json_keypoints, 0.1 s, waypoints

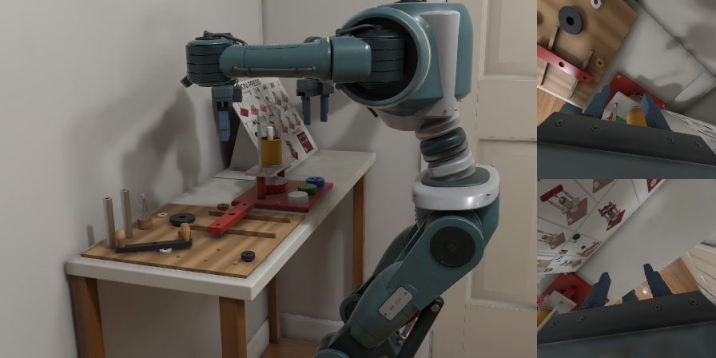R 349 -370 152, 0 0 -100, -48 -88 0, 59. L 460 23 178, 0 0 -100, 37 -93 0, 55. Base. Camera -170 1353 455, 35 -90 -26, -93 -36 -3
{"right": {"points": [348.0, -370.0, 271.9, 367.5, -335.3, 152.0, 329.5, -404.7, 151.8]}, "left": {"points": [459.8, 23.4, 298.3, 474.1, -12.0, 178.5, 446.4, 58.1, 178.2]}, "base": [0.0, 0.0, 0.000]}

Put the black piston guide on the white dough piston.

{"right": {"points": [348.0, -369.4, 272.1, 367.5, -334.8, 152.1, 329.5, -404.2, 152.0]}, "left": {"points": [478.5, 131.2, 239.5, 492.1, 84.7, 119.4, 465.1, 178.3, 119.6]}, "base": [0.0, -0.4, 0.000]}
